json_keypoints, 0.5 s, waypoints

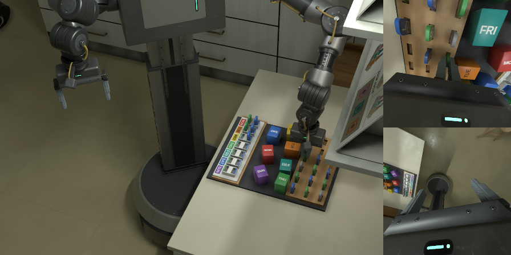R 542 -327 521, 0 0 -100, 0 -100 0, 110. L 511 353 49, 0 0 -100, -59 -81 0, 7. Base. Camera 1781 -226 1606, -69 10 -71, 22 97 -7
{"right": {"points": [542.2, -326.7, 640.8, 542.2, -261.7, 520.8, 542.2, -391.7, 520.8]}, "left": {"points": [511.7, 352.9, 168.7, 503.3, 341.7, 48.7, 519.3, 363.8, 48.6]}, "base": [0.0, 0.0, 0.000]}

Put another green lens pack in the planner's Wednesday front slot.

{"right": {"points": [542.3, -326.8, 640.7, 542.3, -261.8, 520.7, 542.3, -391.8, 520.7]}, "left": {"points": [507.7, 349.1, 220.8, 501.4, 340.8, 100.8, 513.3, 357.2, 100.8]}, "base": [-0.1, 0.0, 0.000]}
